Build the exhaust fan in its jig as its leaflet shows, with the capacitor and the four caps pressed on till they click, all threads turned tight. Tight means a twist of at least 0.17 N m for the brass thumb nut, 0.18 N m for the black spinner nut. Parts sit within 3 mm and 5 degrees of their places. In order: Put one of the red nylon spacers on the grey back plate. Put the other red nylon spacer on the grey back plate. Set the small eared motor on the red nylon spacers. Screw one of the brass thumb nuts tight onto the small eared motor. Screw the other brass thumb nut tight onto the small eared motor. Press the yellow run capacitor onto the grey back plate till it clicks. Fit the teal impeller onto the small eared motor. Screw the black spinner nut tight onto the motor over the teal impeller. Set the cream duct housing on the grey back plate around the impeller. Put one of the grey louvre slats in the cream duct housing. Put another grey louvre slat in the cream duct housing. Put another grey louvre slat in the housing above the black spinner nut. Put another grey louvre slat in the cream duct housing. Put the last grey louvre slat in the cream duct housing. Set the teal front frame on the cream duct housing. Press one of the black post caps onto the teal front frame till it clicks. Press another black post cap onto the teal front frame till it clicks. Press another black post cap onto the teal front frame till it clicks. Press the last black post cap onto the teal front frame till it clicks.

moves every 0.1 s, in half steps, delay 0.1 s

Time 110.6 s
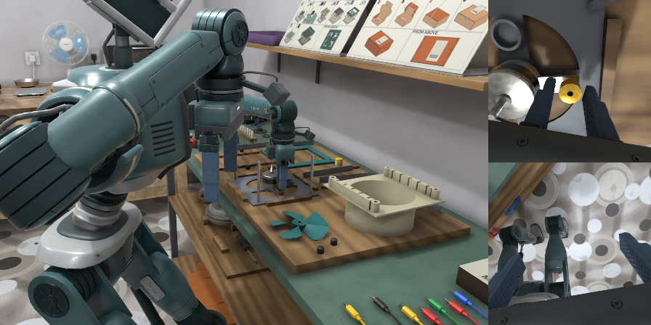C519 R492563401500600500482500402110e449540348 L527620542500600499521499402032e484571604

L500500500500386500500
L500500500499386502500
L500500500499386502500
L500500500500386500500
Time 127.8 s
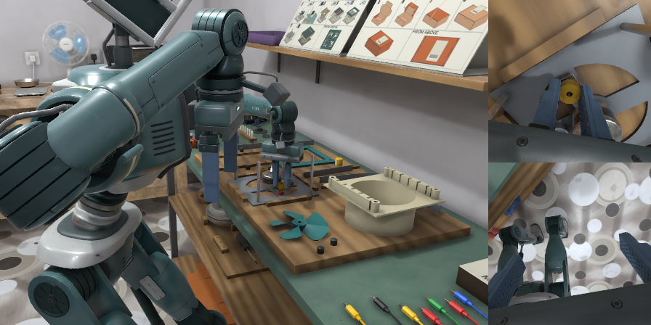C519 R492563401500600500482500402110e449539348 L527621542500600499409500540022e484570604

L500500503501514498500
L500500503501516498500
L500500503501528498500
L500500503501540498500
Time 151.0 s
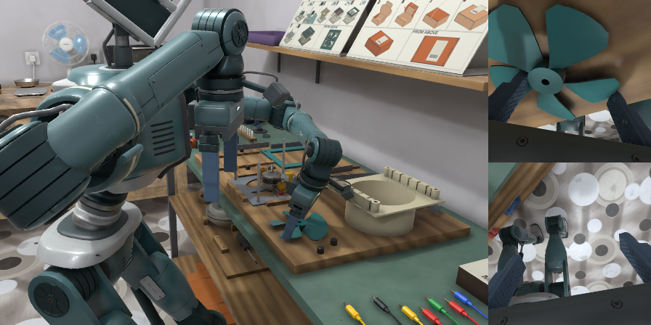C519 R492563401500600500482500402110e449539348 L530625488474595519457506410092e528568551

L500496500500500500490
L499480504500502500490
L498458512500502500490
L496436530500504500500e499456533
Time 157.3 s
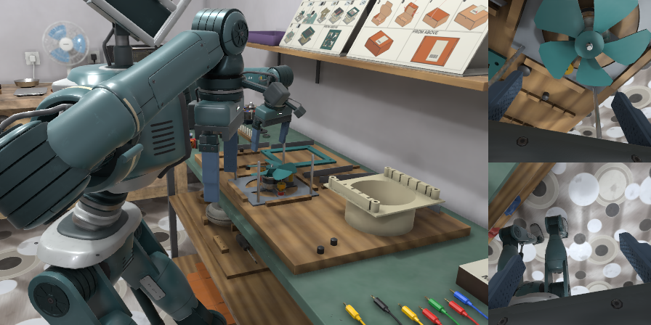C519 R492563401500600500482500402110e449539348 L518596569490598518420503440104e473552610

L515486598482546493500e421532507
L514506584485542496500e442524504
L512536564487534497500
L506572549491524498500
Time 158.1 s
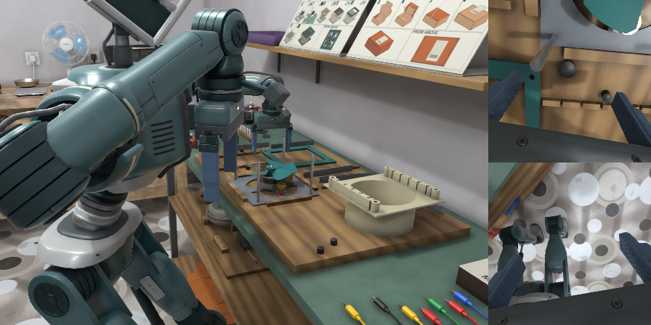C519 R492563401500600500482500402110e449539348 L522613595500600500402500479104e450558613

L500532503
L500514500
L500502500500502500500
hold
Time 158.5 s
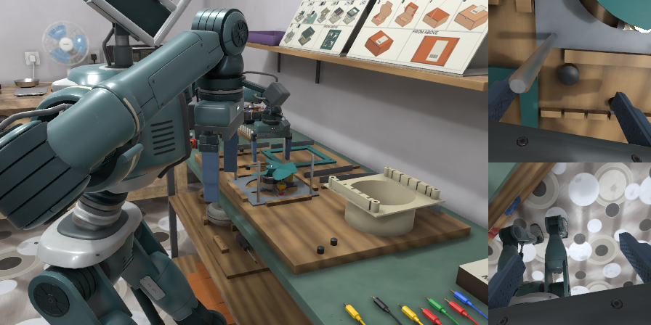C519 R492563401500600500482500402110e449539348 L523619596500600500402500480104e450559613

hold
hold
L501504498500502500460
L501508498500504500460
L503510497500506500460
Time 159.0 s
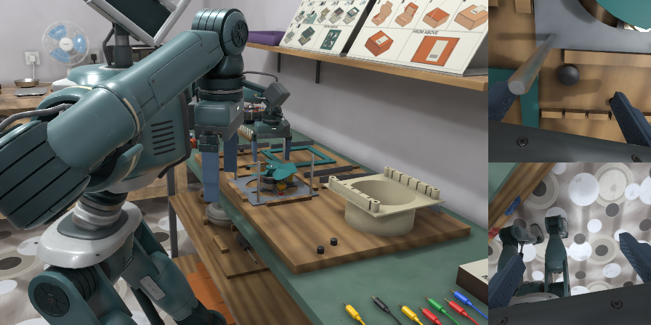C519 R492563401500600500482500402110e449539348 L523620596500600500402500482097e450559613

L503510497500506500460
L503510497500506500460
L501510496498506499465
L501512496498508499500
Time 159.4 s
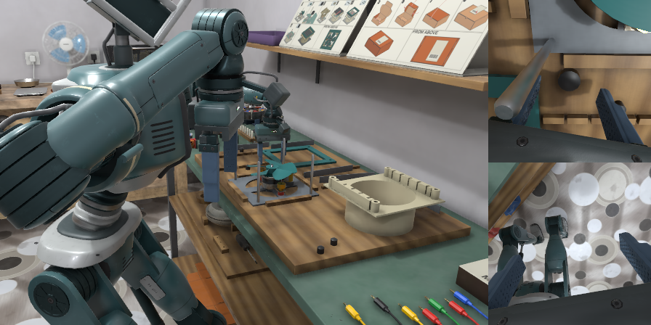C519 R492563401500600500482500402110e449539348 L523622595500600500401500486061e451558613

L500514497500506500500
L500516500
L500518500500502500500
L500520500
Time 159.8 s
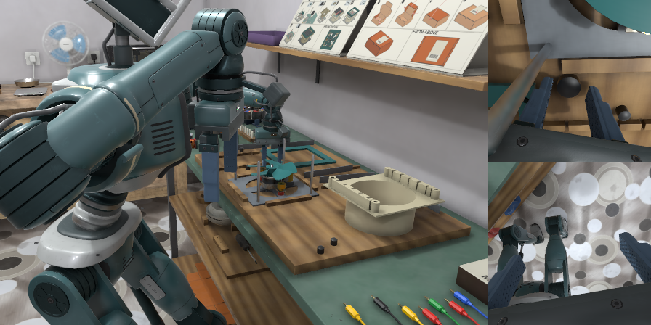C519 R492563401500600500482500402110e449539348 L523625595500600500401500489039e451558613

L500518500
hold
hold
L500500500
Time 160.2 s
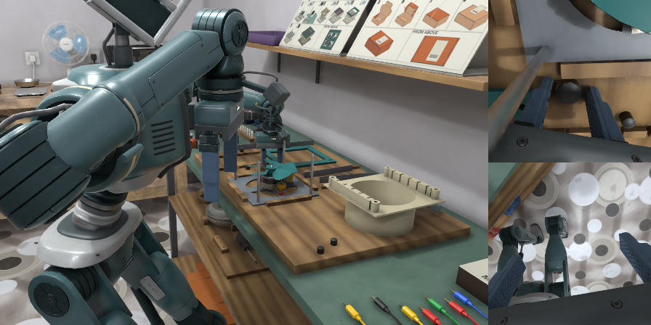C519 R492563401500600500482500402110e449539348 L523628594500600500401500490039e452558613

hold
L500500500500500500461
hold
hold
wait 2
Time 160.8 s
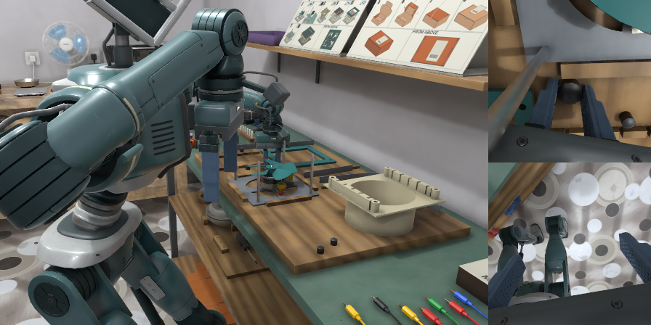C519 R492563401500600500482500402110e449539348 L523628594500600500401500490027e452558613

hold
L500496500
L500478500
L501456498
L501426496500498500500e493508499
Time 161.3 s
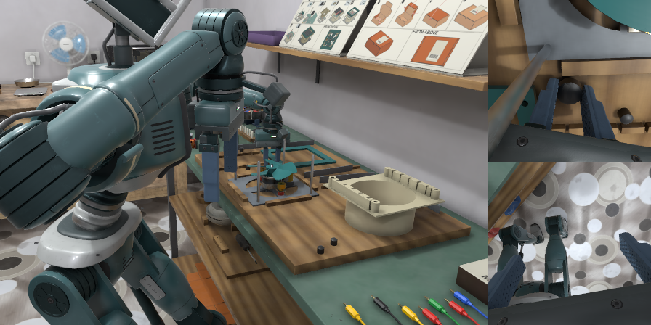C519 R492563401500600500482500402110e449539348 L523625594500600500401500490027e452558613

L502404494499496502500e494510501
L500394490499492502500e504502501
L500396482499488502500e518498500
L499414470500482500500
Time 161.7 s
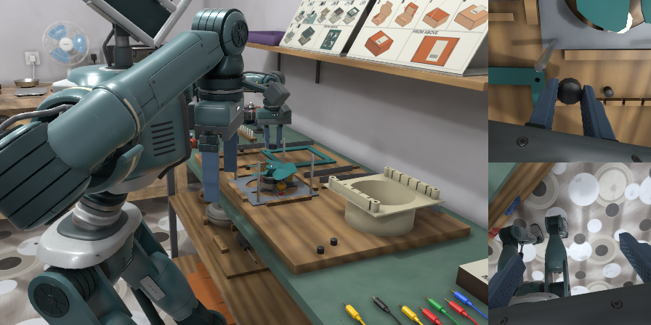C519 R492563401500600500482500402110e449540348 L523605593500600499401500486027e451559613

L500436459500474500500
L498468436500456500500
L497496412500440500500
L496524401500434500500
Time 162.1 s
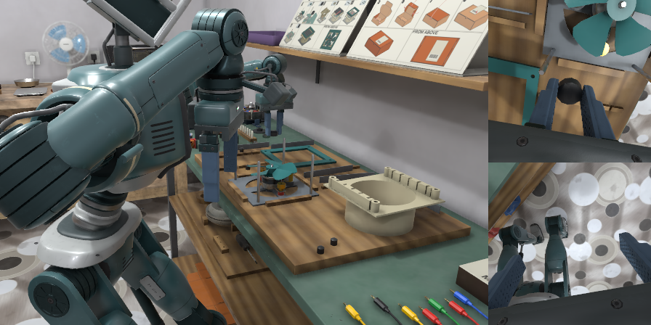C519 R492563401500600500482500402110e449539348 L523594582500600500408500462027e456558613

L496538401499434502500
L494542410497438500500
L495540421498446499500
L496534445498462499500
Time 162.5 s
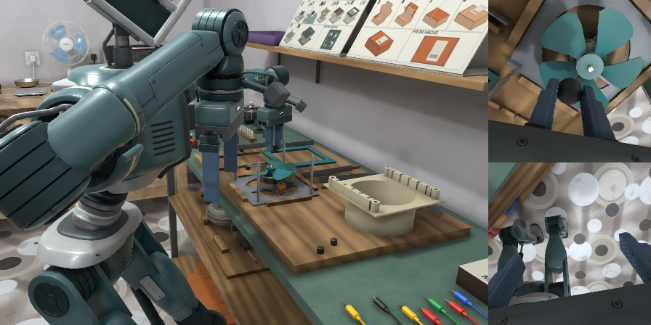C519 R492563401500600500482500402110e449539348 L522601563500600500434500425027e465555612

L498528467500476500500
L499516486
hold
hold
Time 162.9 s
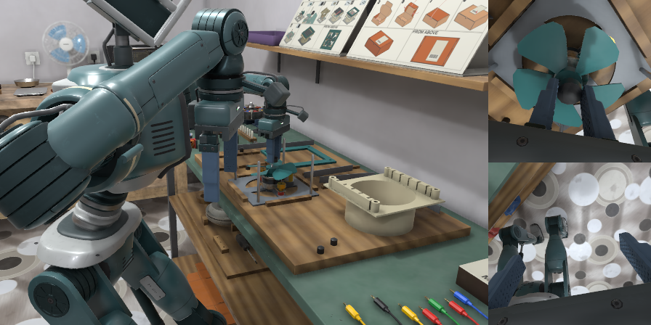C519 R492563401500600500482500402110e449539348 L521606556500600501446500416027e470554611

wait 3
L500502503
L498504506497500500500
L496506505
L496508505
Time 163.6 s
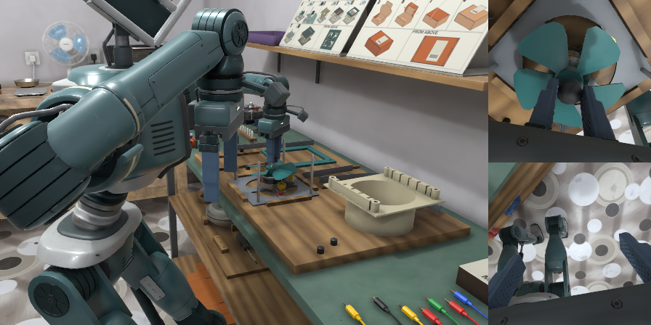C519 R492563401500600500482500402110e449539348 L521606557500600500446500416027e469554611

L497510503
L499510502
L500512500
L500512500
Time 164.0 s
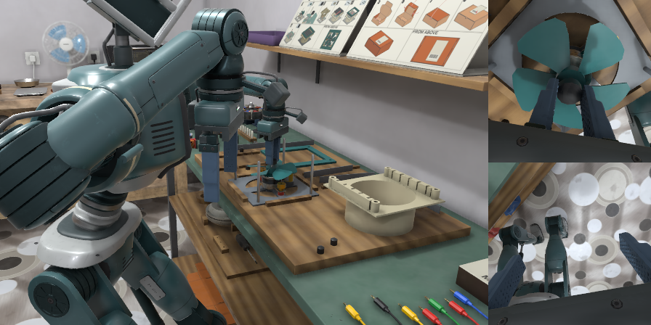C519 R492563401500600500482500402110e449539348 L521608558500600499446499416027e468554611

hold
L500500500
hold
hold
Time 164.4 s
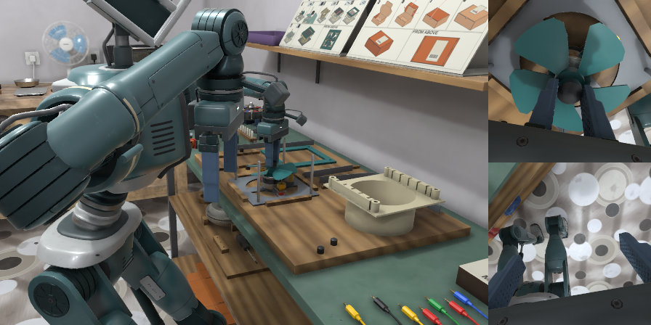C519 R492563401500600500482500402110e449539348 L521609557500600499446499416027e468554611

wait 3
L502500501500504500500
L502502501500534500500
L502502501500570500500
L502502501500590500500
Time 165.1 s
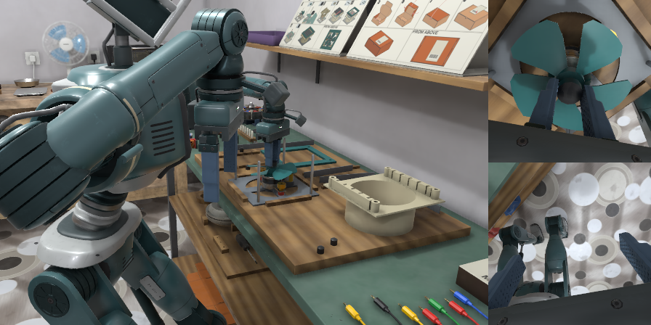C519 R492563401500600500482500402110e449539348 L521609557500600499433499426027e468554611

L502502501500594500500
L502504501500586500500
L502502501500562500500
L502502501500542500500
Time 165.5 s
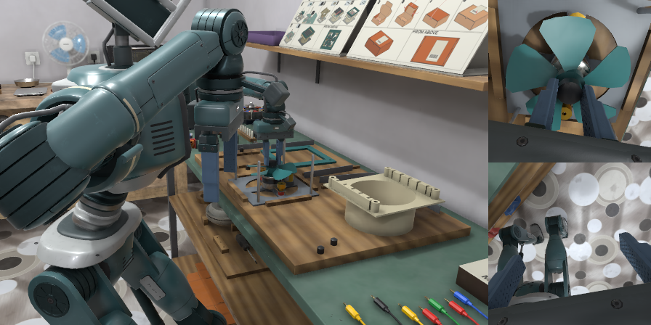C519 R492563401500600500482500402110e449539348 L521609557499600499402499480027e468554611

L502504501498534499500
L502502501498532499500
L502502501500532500500
L502504501500532500500
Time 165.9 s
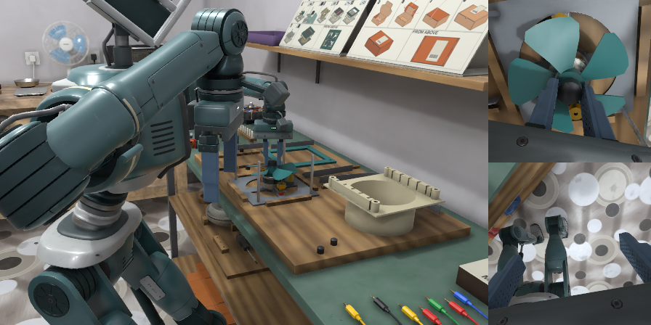C519 R492563401500600500482500402110e449539348 L521609557499600499400499505027e468554611

L502502501500546500500
L502502501500568500500
L502504501498580499500
L502504501498564499500
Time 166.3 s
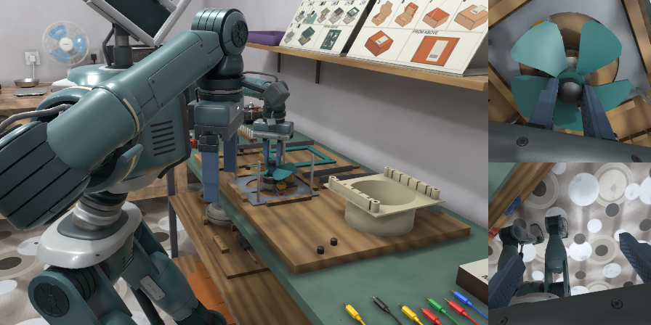C519 R492563401500600500482500402110e449539348 L521609557499600499410500543027e468554611

L502502501500544500500
L502502501501534498500
L502502501500532497500
L502504501498532499500
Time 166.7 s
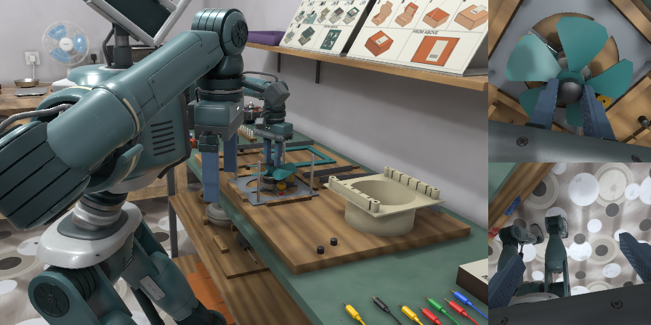C519 R492563401500600500482500402110e449539348 L521609557499600499429500570027e468554611

L502502501498530499500
L502502501498542499500
L502504501498568499500
L502502501498586499500
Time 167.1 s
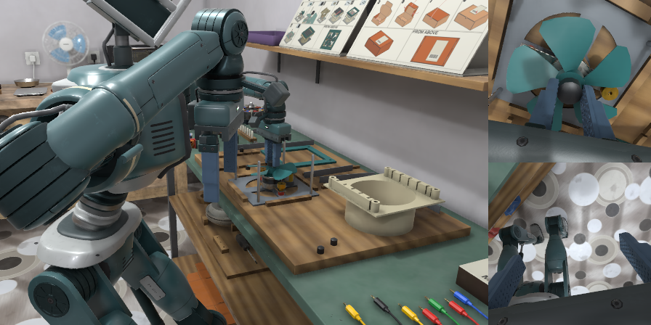C519 R492563401500600500482500402110e449539348 L521609557499600499452500588027e468554611

L502502501498594499500
L502502501498596499500
L502504501498596499500
L502502501498594499500
